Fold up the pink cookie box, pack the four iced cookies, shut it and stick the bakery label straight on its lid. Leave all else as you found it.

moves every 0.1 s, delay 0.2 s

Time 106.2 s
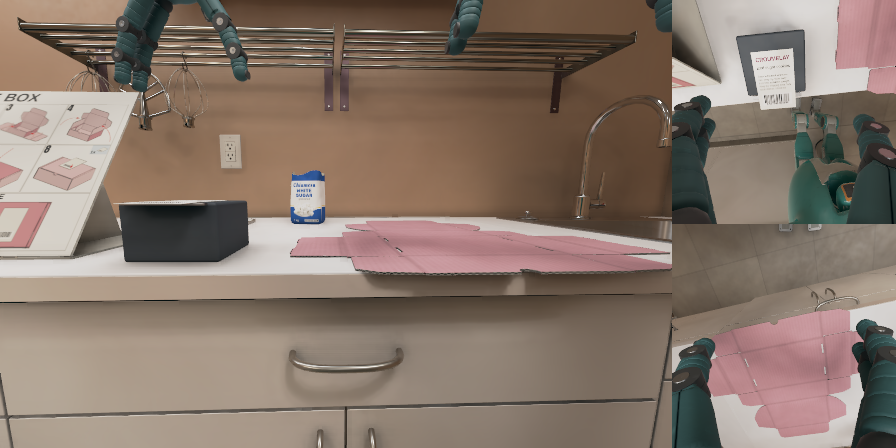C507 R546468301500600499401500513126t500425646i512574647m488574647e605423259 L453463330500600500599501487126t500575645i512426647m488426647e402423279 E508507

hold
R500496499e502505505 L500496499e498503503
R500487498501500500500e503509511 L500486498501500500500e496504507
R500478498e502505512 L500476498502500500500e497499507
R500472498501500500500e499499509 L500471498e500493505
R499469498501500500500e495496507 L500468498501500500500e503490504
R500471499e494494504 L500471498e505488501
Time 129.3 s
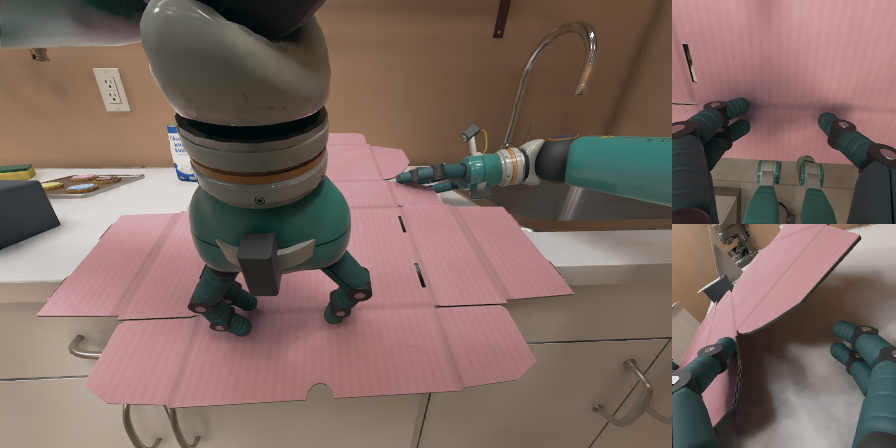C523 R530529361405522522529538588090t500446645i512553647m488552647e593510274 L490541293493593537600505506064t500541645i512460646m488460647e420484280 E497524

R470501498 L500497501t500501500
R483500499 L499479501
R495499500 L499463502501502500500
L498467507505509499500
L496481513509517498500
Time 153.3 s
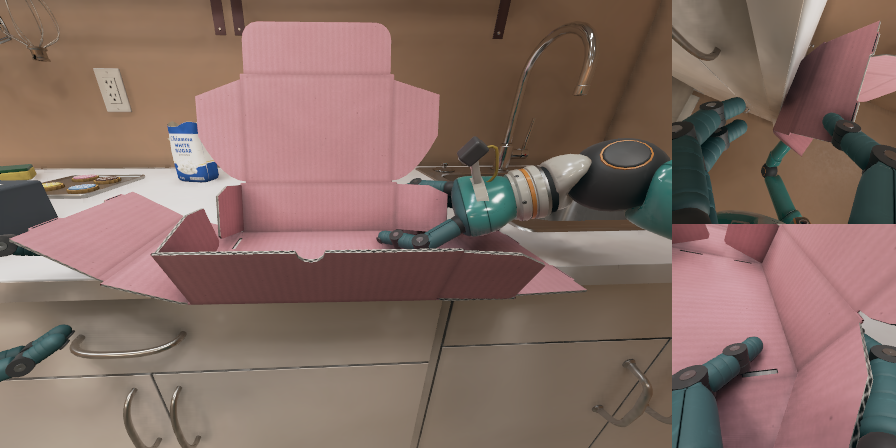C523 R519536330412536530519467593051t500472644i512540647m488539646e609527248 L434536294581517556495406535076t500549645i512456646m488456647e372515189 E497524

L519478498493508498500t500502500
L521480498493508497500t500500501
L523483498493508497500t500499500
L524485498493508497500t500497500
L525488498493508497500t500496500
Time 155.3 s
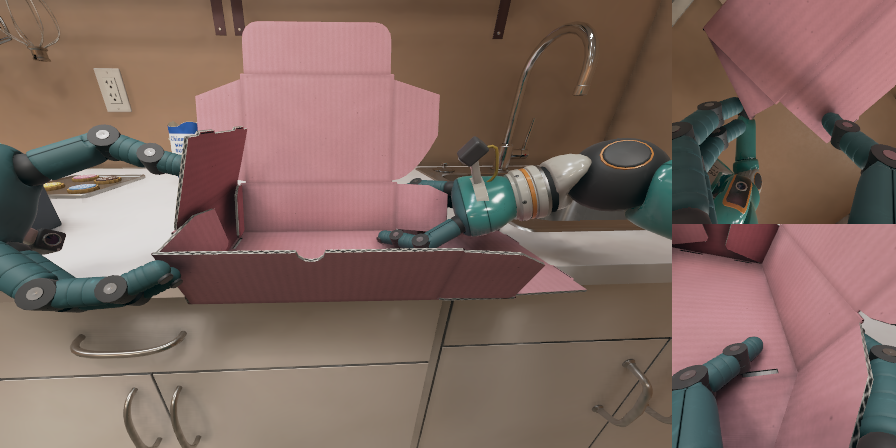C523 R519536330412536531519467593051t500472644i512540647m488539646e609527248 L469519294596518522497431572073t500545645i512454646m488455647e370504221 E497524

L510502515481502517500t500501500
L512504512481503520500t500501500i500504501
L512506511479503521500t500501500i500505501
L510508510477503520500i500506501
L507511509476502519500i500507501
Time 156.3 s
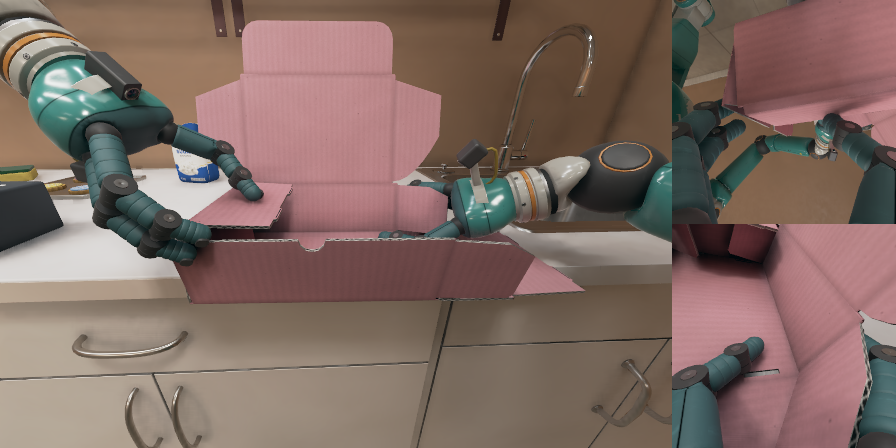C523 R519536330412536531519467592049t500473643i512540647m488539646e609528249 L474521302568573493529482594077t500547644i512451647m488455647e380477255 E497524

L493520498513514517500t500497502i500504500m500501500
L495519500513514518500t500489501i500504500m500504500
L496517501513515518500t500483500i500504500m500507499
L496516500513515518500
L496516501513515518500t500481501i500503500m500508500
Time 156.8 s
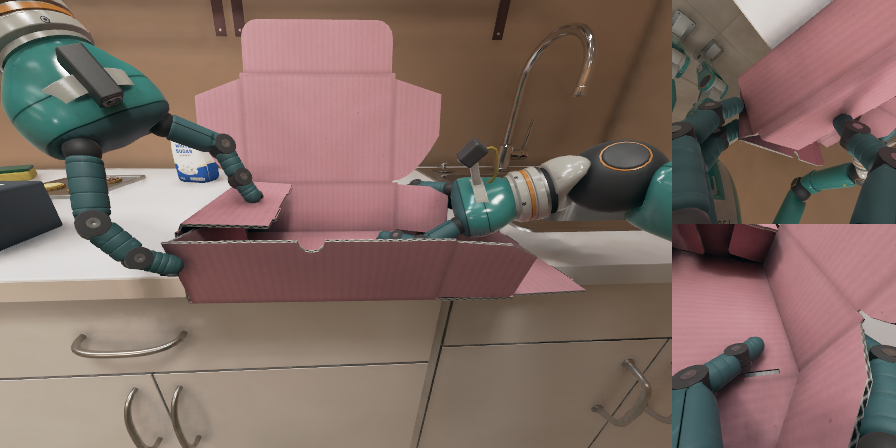C523 R519536330412536531519467593049t500473643i512540647m488539646e609528249 L470524301546588509556464575082t500555644i512456647m488456647e381470255 E497524

L496515502513515518500t500479501i500503500m500509500
L496515503513515518500t500482501i500501500m500503500
L496516504513515519500t500484501m500499500
L496516507514515519500t500491501i500496500m500492500
L496517510514515519500t500490502e513500513
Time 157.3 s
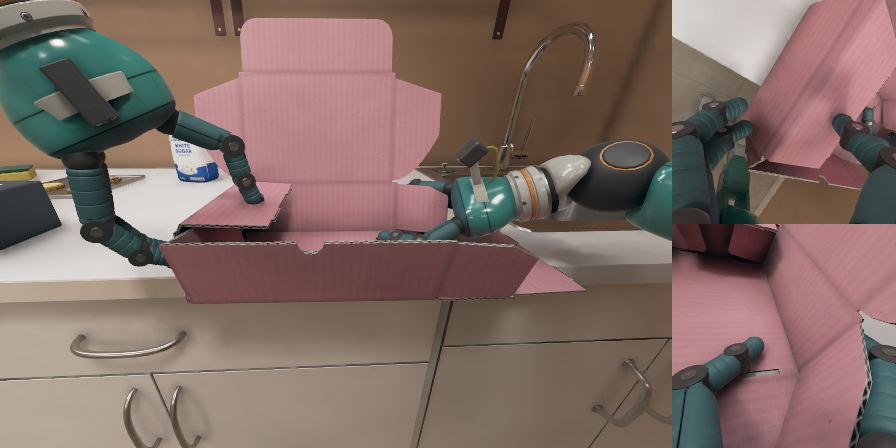C523 R519536330412536531519467593050t500473643i512540647m488539646e609528248 L468525305527591531580461546076t500554644i512459647m488462646e384467258 E497524

L496518512514514519500t500489502e513501514
L497518515514513519500t500487502i500505500m500505500
L498520520512512519500t500483502i500505500m500505500
L498521524511510520500i500505500m500505500
L498522525511508520500i500505500m500505500
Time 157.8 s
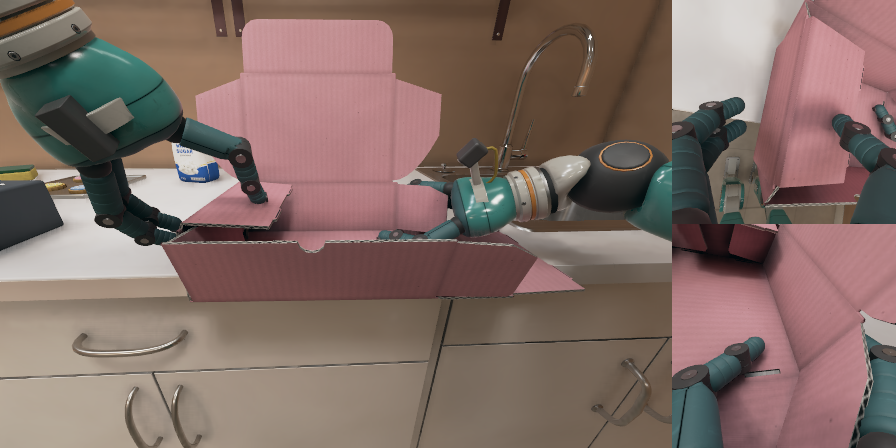C523 R519536330412536531519467592049t500474643i512540647m488539646e609528249 L467523311518581555595471512078t500554644i512459647m488459646e385466260 E497524

L497525526511507520500t500484502i500506500m500506500
L496531528510506519500t500471499i500515498m500515498
L496537528508504519500t500464498i500517497m500517497
R500503504499500500500 L500502504499500500500t500460496i500517496m500517496
L497500499495497498500t500468498i500505499m500505499
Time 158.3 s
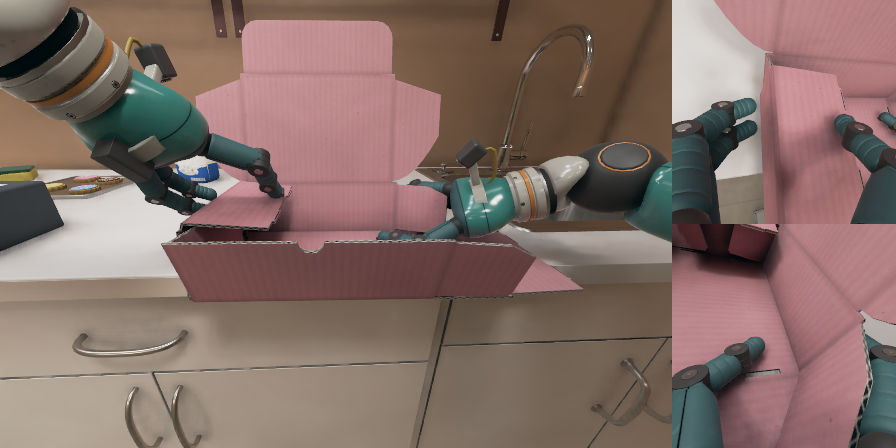C523 R519536330412536531519467592049t500474643i512540647m488539646e609528249 L469523322519566572598486487062t500553643i512473645m488473645e387469263 E497524

Lt500483501i500494501m500496501
Rt500497501i500497500m500498500 L499504502t500496501i500489501m500491501
Lt500498501i500489501m500490501
Li500491500m500491500
Lt500498500i500496500m500496500
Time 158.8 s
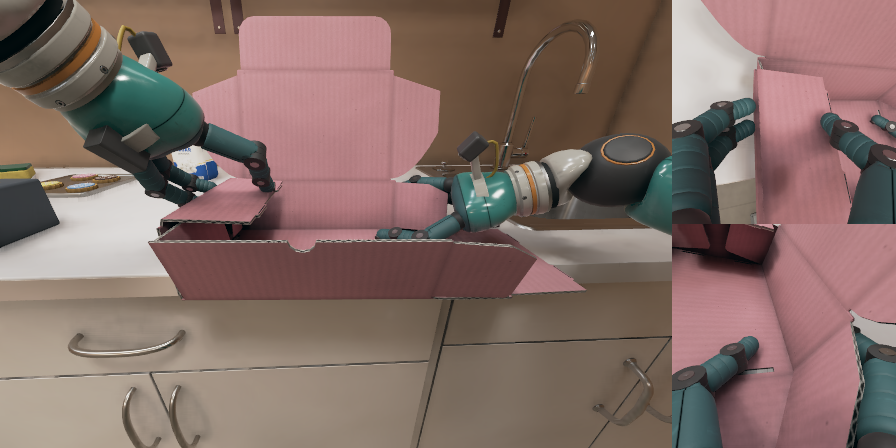C523 R519535330412536531519467592053t500468645i512536647m488538646e609527249 L469520320520568570598482489065t500544645i512462647m488462647e386468261 E497524

Lt500497500
Lt500499500i500501500
R500509501 Lt500489499i500508499m500508499
R500512501 L498506501t500476496i500518497m500518497
R500515500 L497501501t500464491i500526495m500526495
R501517500t500502500i500495499m500497500 L495498501t500499500i500496501m500497500
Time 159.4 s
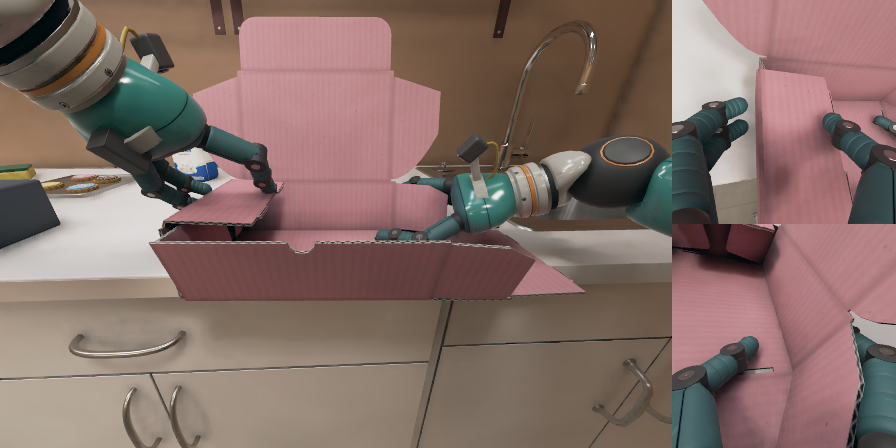C523 R519535330412535531519467592052t500468645i512536647m488537646e608527249 L469520320519568571598483490064t500543645i512463646m488462646e386468261 E497524

Rt500510498i500488498m500490499 L494494502t500498501i500493502m500496501
R501516501t500519495i500480496m500483497 L494491502i500493501
Rt500522493i500477495m500483496 L495492501i500496500
Rt500515496m500487498 L496493501i500500499e498491496
Rt500504501i500484497m500495500 Lt500499500i500501500m500501500
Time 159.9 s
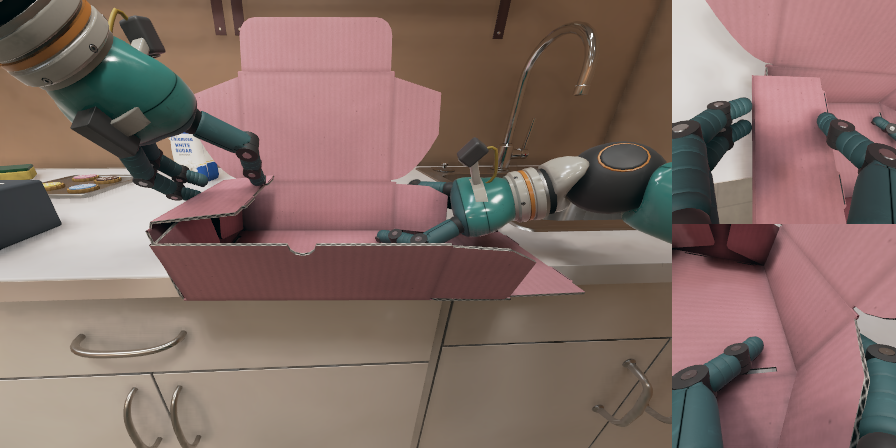C523 R519537330411535530519468593031t500481642i512532646m488525645e608528248 L467517320518569570598483491061t500539646i512461647m488461647e385465259 E497524

Rt500497504i500489499m500500502
Rt500495505i500492500 L500503500
Rt500493504i500494499m500503501
Rt500491504i500495499m500503501
Ri500496499m500504501 Lt500501500
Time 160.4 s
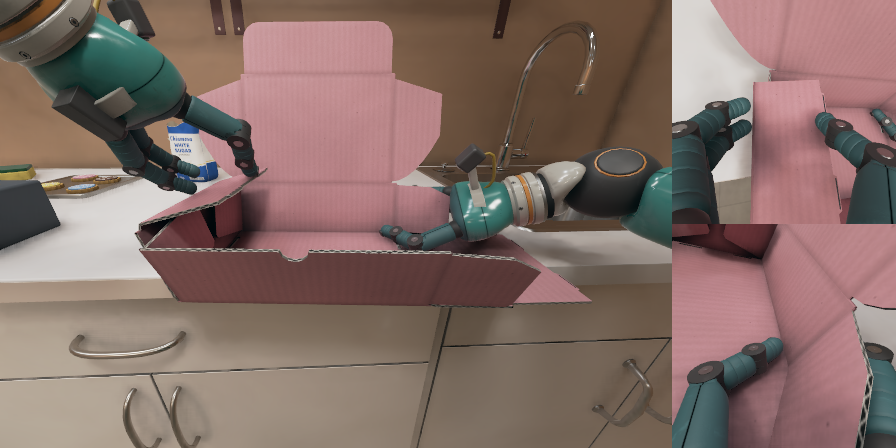C523 R519538330412536531519467592014t500490641i512524646m488519645e608528248 L466515320518569570598484491060t500538646i512462647m488461647e384463258 E497524

Rt500490504
Ri500497500m500503501
Rt500490504 L500502501
Ri500497499
Rt500489504i500497499m500501500 Lt500501500
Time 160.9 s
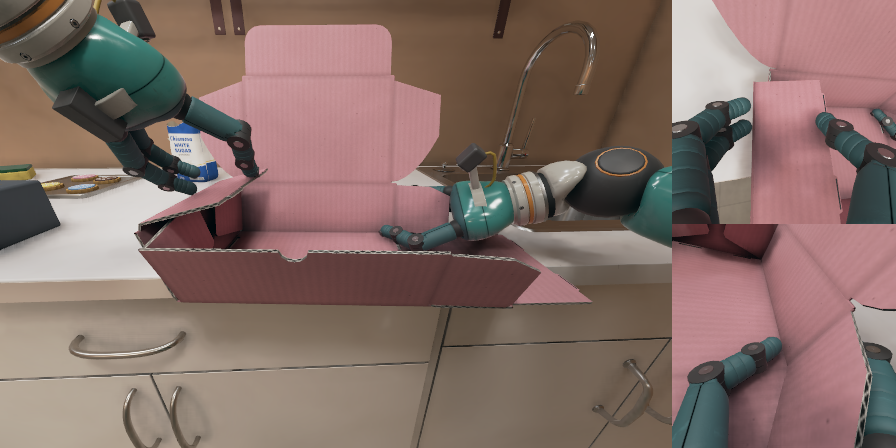C523 R520538330412535531519467592018t500489641i512525647m488524646e608528248 L466515320518569570598484491060t500539646i512462647m488461647e384463258 E497524

Lt500501499
hold
L500502500
R499509498502500499500 L501502500
R499511498505500499500 L504501500
R499511498507500499500 L505501500
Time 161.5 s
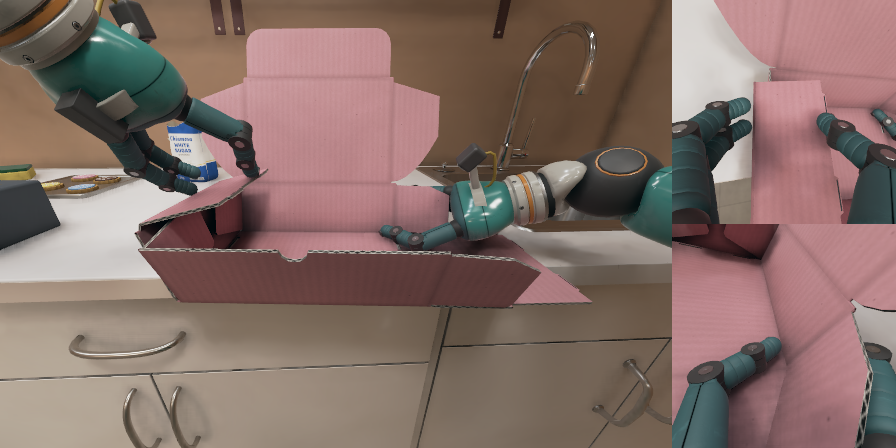C523 R520538330412535531519467592019t500489641i512525647m488525646e608528248 L466516320518569570598484491061t500540645i512462647m488461647e385464258 E497524

R499511498508500499500 L506501501t500500501
R498511498510500498500i500497499e489519487 L506501501
R500513497511500498500e475531481 L506501501
R501515497508500499500e475529481 L504501501
R501517498
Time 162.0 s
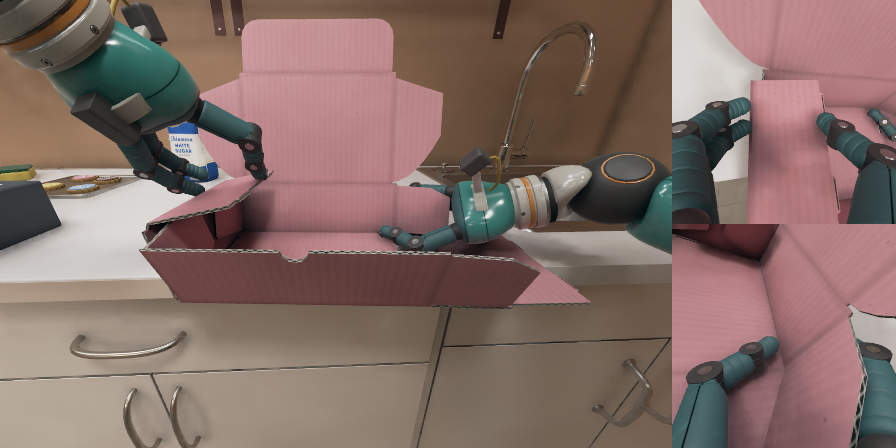C523 R519536330412532536519455587023t500485644i512526647m488525646e604534244 L469516320518569570598484491061t500539646i512462647m488461647e387464261 E497524

Rm500501500
Lt500499500m500501499
hold
hold
L501502501m500501500
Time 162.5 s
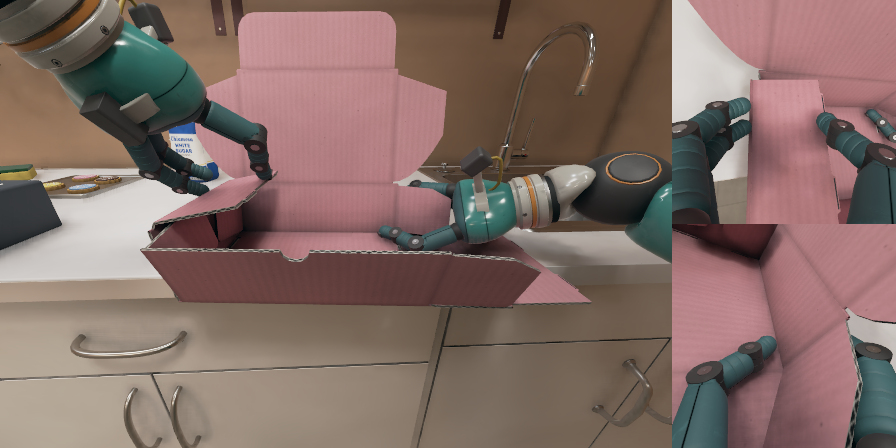C523 R520536330413532537519454587024t500484644i512526647m488526647e602536243 L470516320518569570598484491061t500539646i512462647m488461646e387464261 E497524

L502504501
L503506501m500502500
L503507501
L502507501
L501507502
L501508502m500502501
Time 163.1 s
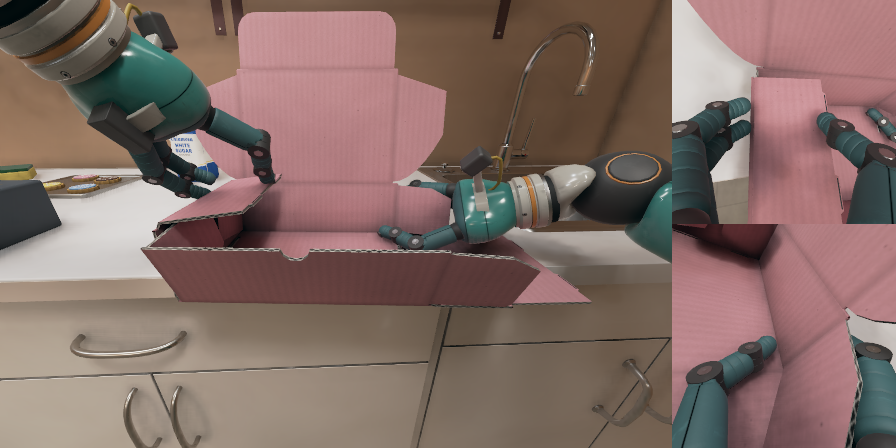C523 R520536330413532537519454587024t500484644i512526647m488526647e602536243 L470518320518569570598484491062t500540646i512462647m488461646e388466262 E497524

L500509501
L500509501t500498500
L499510501t500494499i500503499m500503499
L498510501t500491499i500505499m500505499
L498511501t500490499i500505499
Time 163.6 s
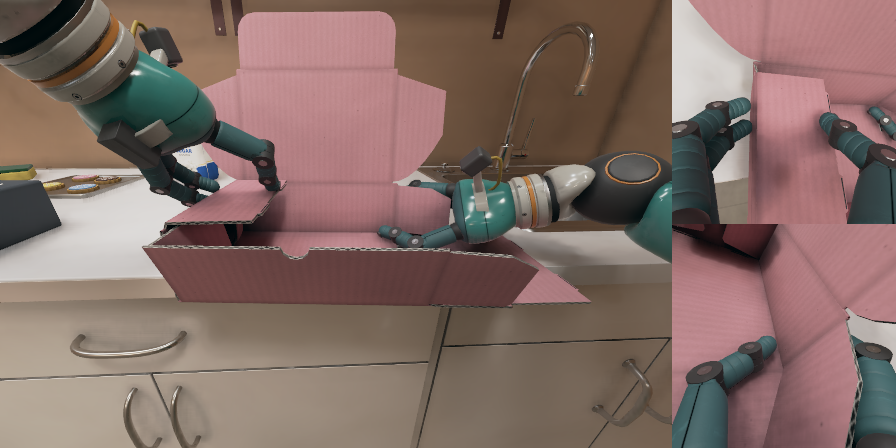C523 R519536331413532537519454587024t500484644i512526647m488526647e602536243 L471520320519568570598483490063t500543646i512462647m488462647e388468263 E497524

L497513501t500492500i500502500m500503500
R500501502500500500500 L500500502500500500500t500491500i500501500
L500500501499500501500
Li500501500m500504499
L499501501t500491499i500503500m500507499
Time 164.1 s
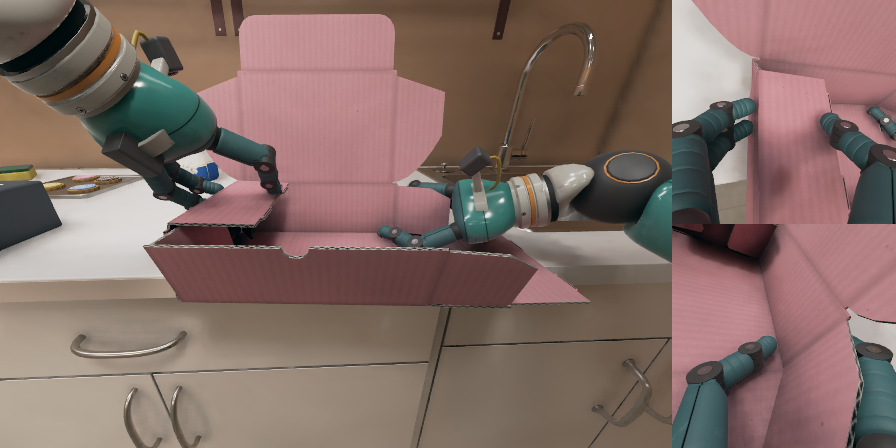C523 R519536331413535536519456588026t500483644i512526647m488526647e602535245 L471520320520568571598481490060t500542645i512466646m488462647e388469262 E497524

Lt500491499i500504500m500509499
Lt500490499i500505500
Lt500491499i500503500m500508499
R500504499 L499503500499499502500t500496500i500501500m500504500
R500507499 Lt500499500i500500499m500501500
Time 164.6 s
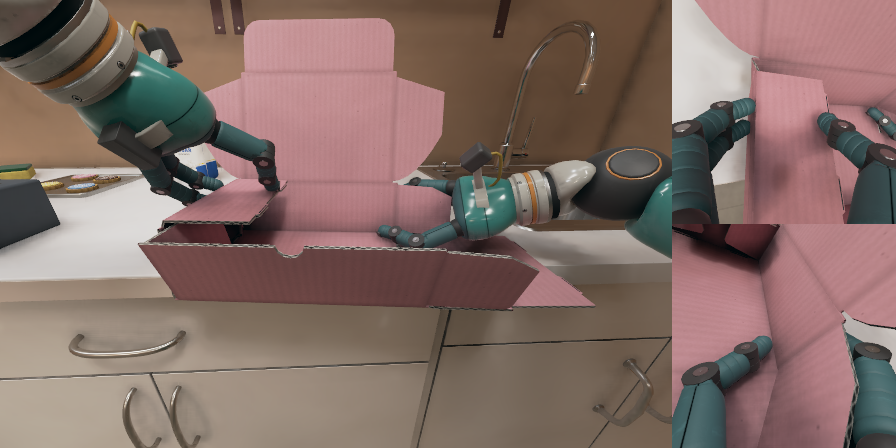C523 R519535331413532537519454587028t500480645i512524647m488526647e602536243 L471520320520568571598482490059t500540645i512466646m488462647e388468262 E497524

R500510500 L498500499498499500500t500501500i500499500m500499500
R500512500 L494491497495499497500t500503500i500497500m500497500
R500514500 L489485494491499492500t500504500i500495500m500496500
R500513499502500499500 L487487491486499486500t500506500i500491500m500494500
R500513499504499498500 L486494489482499481500t500506500i500491500m500496500
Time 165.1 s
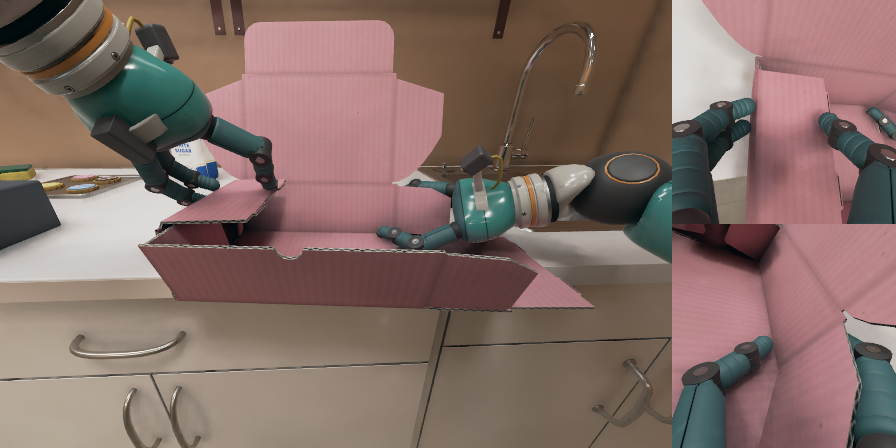C523 R519536331412531536520454587027t500481644i512525647m488526647e601536243 L469517319520571567598480492063t500542645i512465646m488460647e385465259 E497524

R500513499505499498500 L488499488480498479500t500505500
R500513499505500499500 L492501487480498478500t500500499m500499500
L495503486480498478500t500498500
L496502488483499482500
L498501494490499490500m500501500
